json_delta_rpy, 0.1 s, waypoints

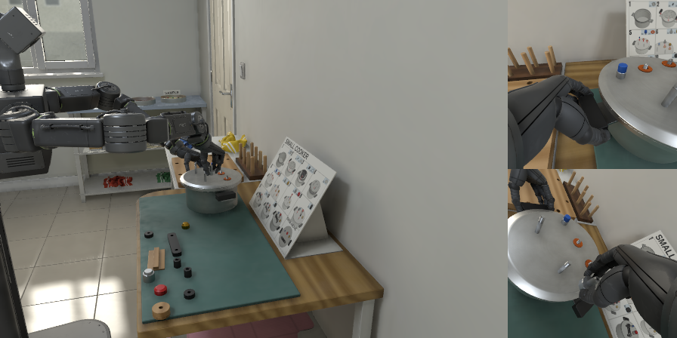R 593 -163 169, 0 0 -100, 88 47 0, 18, tips 13 24 104, 21 54 105, 5 55 105, -9 36 47, -18 35 43. L 610 53 90, 0 -64 -77, -100 -1 1, 61, tips 13 -10 105, 18 -82 105, 3 -84 105, -11 -79 102, -23 -79 90. Base. Camera 184 -1386 624, 40 86 -33, 91 -42 0

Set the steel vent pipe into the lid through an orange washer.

{"right": {"position": {"x": 61.4, "y": 84.0, "z": -7.6}, "rotation": {"roll": 0.4, "pitch": -0.5, "yaw": -2.5}, "grip": 0.03, "thumb": {"thumb_x": 1.4, "thumb_y": 14.7, "thumb_z": -4.7}, "index": {"index_x": -1.4, "index_y": -8.0, "index_z": -2.2}, "middle": {"middle_x": -0.7, "middle_y": -6.6, "middle_z": -2.5}, "ring": {"ring_x": 0.7, "ring_y": -0.9, "ring_z": 0.7}, "little": {"little_x": 0.6, "little_y": -0.8, "little_z": 0.6}}, "left": {"position": {"x": -0.3, "y": 0.4, "z": 0.9}, "rotation": {"roll": 0.0, "pitch": 0.2, "yaw": -0.3}, "grip": 0.56, "thumb": {"thumb_x": 0.0, "thumb_y": -8.7, "thumb_z": -0.4}, "index": {"index_x": 0.1, "index_y": 6.2, "index_z": 1.1}, "middle": {"middle_x": 0.0, "middle_y": 0.9, "middle_z": 0.0}, "ring": {"ring_x": 0.0, "ring_y": 1.0, "ring_z": 0.2}, "little": {"little_x": 0.1, "little_y": -0.1, "little_z": 0.0}}, "base": {"forward": 0.0, "left": 0.5, "turn_left": 0.0}}
